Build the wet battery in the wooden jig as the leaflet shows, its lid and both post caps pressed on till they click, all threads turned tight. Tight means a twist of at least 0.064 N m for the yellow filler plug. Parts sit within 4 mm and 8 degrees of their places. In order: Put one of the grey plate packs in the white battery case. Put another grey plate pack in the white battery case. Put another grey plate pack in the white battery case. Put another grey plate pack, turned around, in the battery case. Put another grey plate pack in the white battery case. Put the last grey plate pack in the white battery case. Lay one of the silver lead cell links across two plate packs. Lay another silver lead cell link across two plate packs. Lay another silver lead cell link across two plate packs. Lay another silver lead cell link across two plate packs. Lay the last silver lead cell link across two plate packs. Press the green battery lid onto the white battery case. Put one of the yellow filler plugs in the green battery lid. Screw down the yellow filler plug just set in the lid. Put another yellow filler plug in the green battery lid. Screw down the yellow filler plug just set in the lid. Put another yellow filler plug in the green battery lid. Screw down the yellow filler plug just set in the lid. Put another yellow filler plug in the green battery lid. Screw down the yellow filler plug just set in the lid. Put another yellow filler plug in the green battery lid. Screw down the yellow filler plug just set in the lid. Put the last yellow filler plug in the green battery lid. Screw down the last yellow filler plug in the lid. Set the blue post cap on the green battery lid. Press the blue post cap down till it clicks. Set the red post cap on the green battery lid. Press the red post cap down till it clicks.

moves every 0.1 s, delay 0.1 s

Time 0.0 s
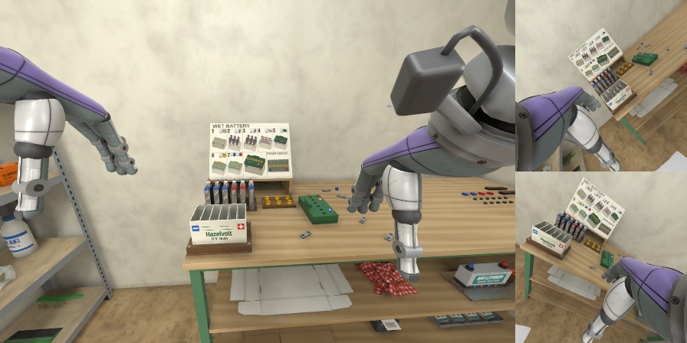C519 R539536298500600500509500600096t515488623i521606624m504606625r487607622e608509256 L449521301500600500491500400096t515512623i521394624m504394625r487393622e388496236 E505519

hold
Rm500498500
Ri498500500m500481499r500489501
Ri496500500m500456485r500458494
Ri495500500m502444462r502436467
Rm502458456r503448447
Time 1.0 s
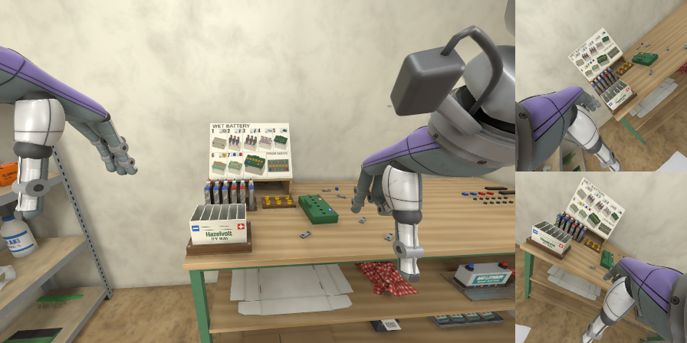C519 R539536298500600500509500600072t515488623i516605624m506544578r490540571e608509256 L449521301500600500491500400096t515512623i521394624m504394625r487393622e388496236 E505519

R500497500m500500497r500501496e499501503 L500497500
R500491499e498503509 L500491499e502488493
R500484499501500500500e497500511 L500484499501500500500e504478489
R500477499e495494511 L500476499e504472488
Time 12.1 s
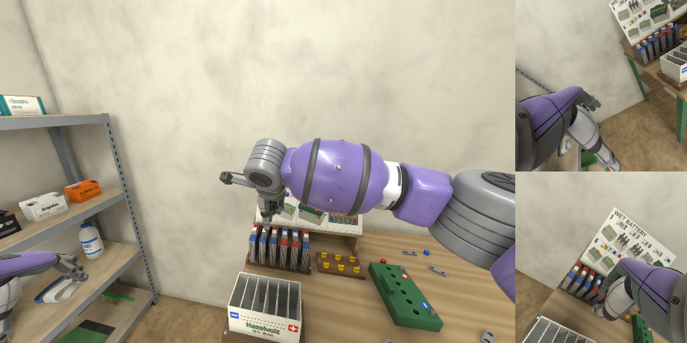C519 R508572352500600500526500597011t515528625i515565625m506544574r490540566e570530293 L408582305500600500491500400096t515512623i521394624m504394625r487393622e385581227 E505519

B527501516
B515501509
hold
hold
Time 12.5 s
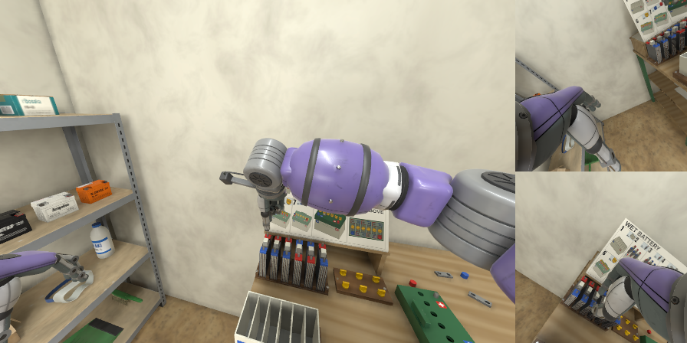C519 R508572352500600500526500597011t515528625i515565625m506544574r490540566e570530293 L408582305500600500491500400096t515512623i521394624m504394625r487393622e385581227 E505519

hold
hold
hold
hold
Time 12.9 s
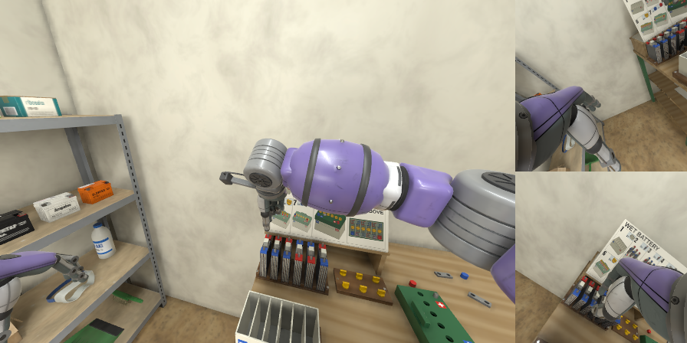C519 R509571352500600500526500597011t515528625i515565625m506544574r490540566e570530294 L408581305500600500491500400096t515512623i521394624m504394625r487393622e386582228 E505519

hold
E499501
E486514
E460542
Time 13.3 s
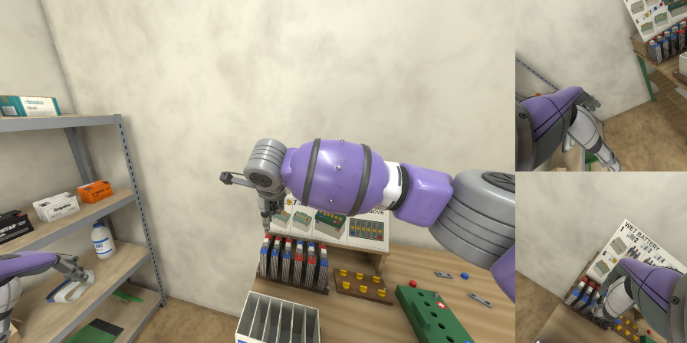C519 R508571352500600500526500597011t515528625i515565625m506544574r490540566e570530294 L408581305500600500491500400096t515512623i521394624m504394625r487393622e386581228 E505519

E428576
E404601
E398607
E411593
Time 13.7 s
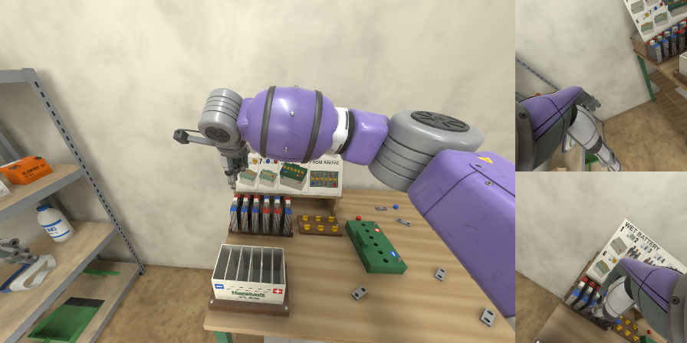C534 R478566352500600500502500600011t515528625i515565625m506544574r490540566e552524310 L392576281500600500515500401096t515512623i521394624m504394625r487393622e389576201 E491534

E441562
hold
hold
hold
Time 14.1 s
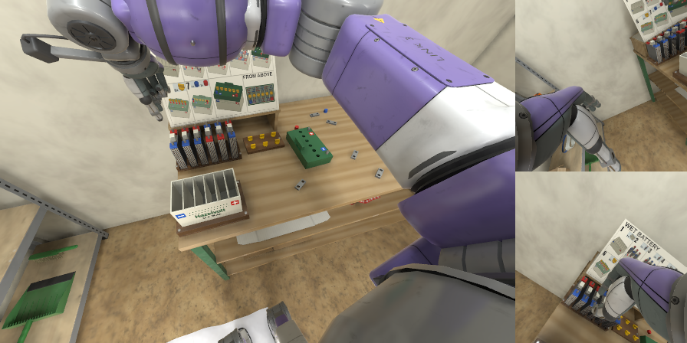C552 R442559342500600500472500596011t515528625i515565625m506544574r490540566e524518325 L381569249500600500545500410096t515512623i521394624m504394625r487393622e402569172 E473553

hold
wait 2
R500497500
R499494502
R496495506
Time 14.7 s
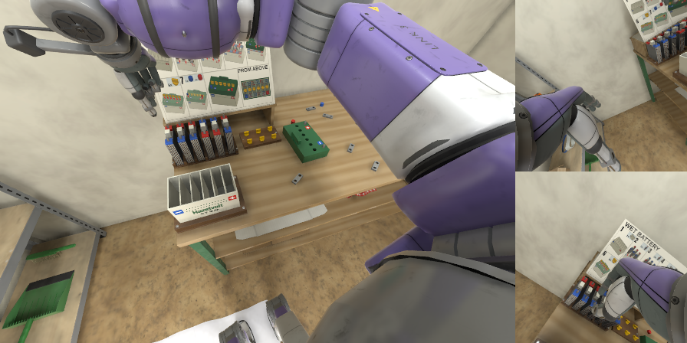C553 R441558342500600500470500596011t515528625i515565625m506544574r490540566e523517326 L381569248500600500546500411096t515512623i521394624m504394625r487393622e403569171 E473553

R494501511
R490514517
R486526523
R484536527
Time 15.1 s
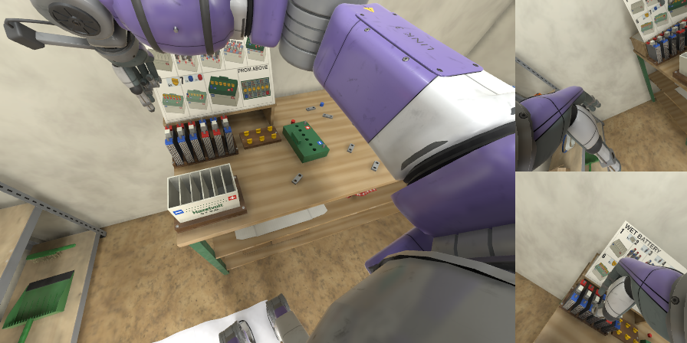C553 R438559347500600500470500596011t515528625i515565625m506544574r490540566e521518325 L381569248500600500546500411096t515512623i521394624m504394625r487393622e403569171 E473553

R484541528
R483546528500499501500e482523493
R484544526e480522491
R487540521e482521491
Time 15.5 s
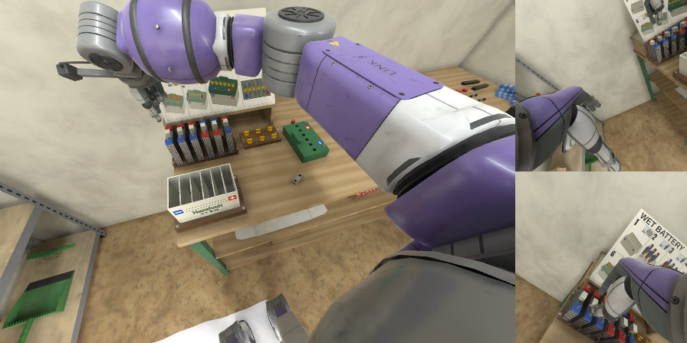C553 R431576358501600499470501595011t515528625i515565625m506544574r490540566e514527323 L381569248500600500546500411096t515512623i521394624m504394625r487393622e403569171 E473553

R491533514
R495523509
R498513504
hold
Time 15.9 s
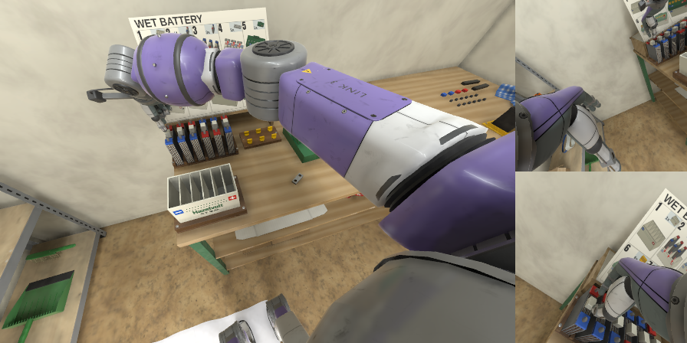C553 R427590365500600499470501595011t515528625i515565625m506544574r490540566e507535319 L381569248500600500546500411096t515512623i521394624m504394625r487393622e403569171 E473553

R500502500
hold
hold
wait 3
R500506501
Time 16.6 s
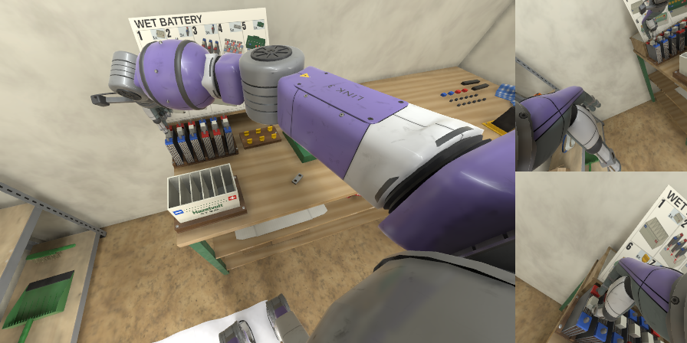C553 R427592365500600500470500595011t515528625i515565625m506544574r490540566e507536319 L381569248500600500546500411096t515512623i521394624m504394625r487393622e403569171 E473553

R499512502500501500500
R499515502
R499513501
R500508500
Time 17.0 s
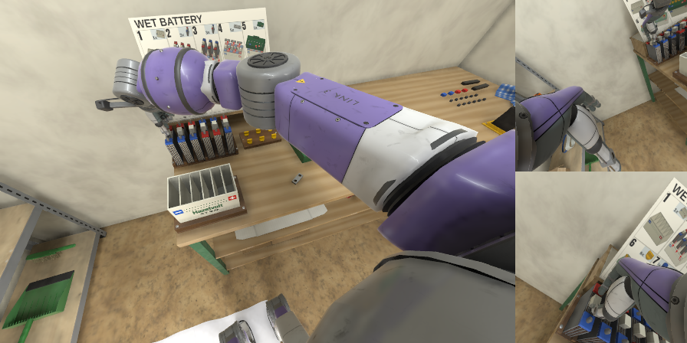C553 R427596366500600500470500596011t515528625i515565625m506544574r490540566e506538318 L381569248500600500546500411096t515512623i521394624m504394625r487393622e403569171 E473553

Rt501501500
hold
hold
Rt500501500i500496501
Ri500496500
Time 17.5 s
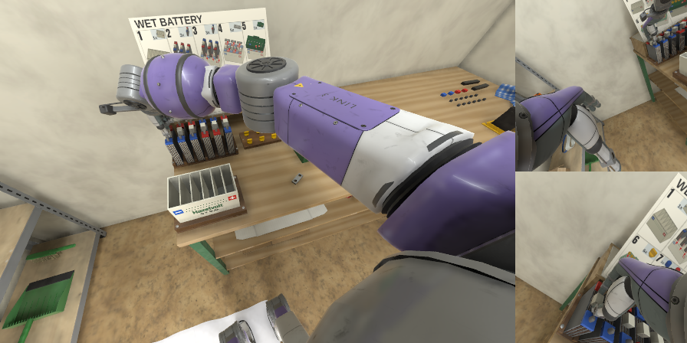C553 R427598366500600500470500596010t515528625i515564625m506544574r490540566e505539318 L381569248500600500546500411096t515512623i521394624m504394625r487393622e403569171 E473553

Ri501495500
Rt500502499
Rt501510497i502490497m500500499r500500499
Rt502519495i503483494m500500497r500500497
Rt502524492i503477490
Rm500500497r500500497
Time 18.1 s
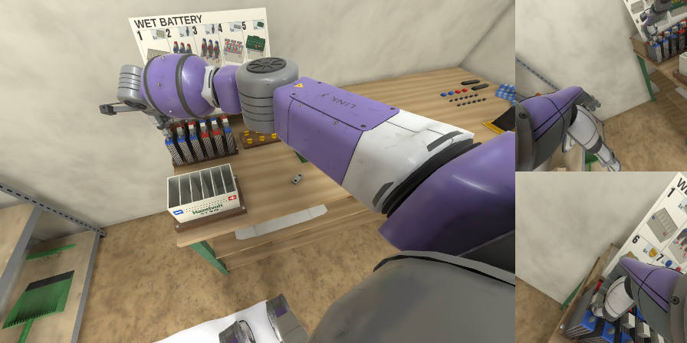C553 R427598366500600500471500596007t515530624i516560626m506544573r490540565e505539318 L381569248500600500546500411096t515512623i521394624m504394625r487393622e403569171 E473553

Rm500500497r500500497
Ri504478491m500500497
Rm500500497r500500497
hold
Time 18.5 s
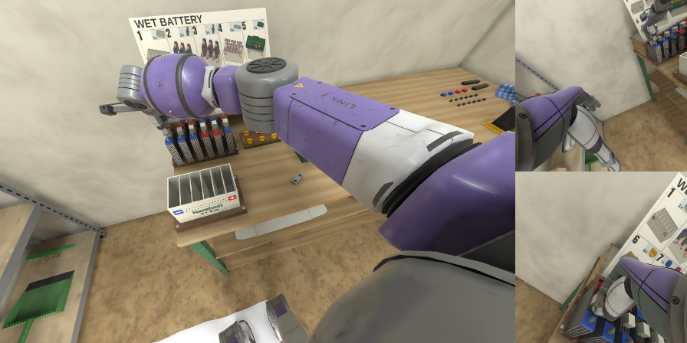C553 R427598366500600500470500596006t515530624i516559625m506544569r490540561e505539318 L381569248500600500546500411096t515512623i521394624m504394625r487393622e403569171 E473553

Rt503522492m500500497r500501497
R500497501
R500495501
R499492500t503523492m500500497r500501498
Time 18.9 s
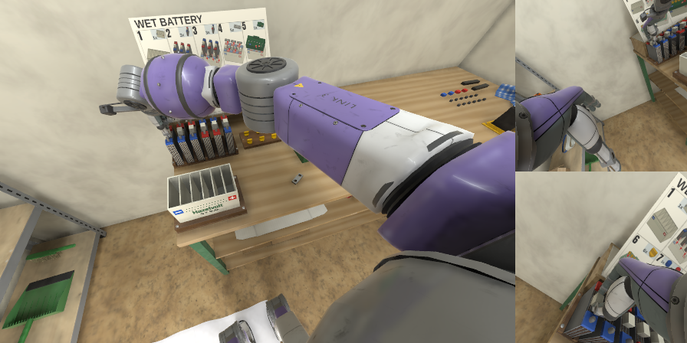C553 R427598366500600500470500596006t515530624i516559625m507544566r490541558e506539318 L381569248500600500546500411096t515512623i521394624m504394625r487393622e403569171 E473553

R499491500
R500493499
Rm500501499r500501499
R500495500
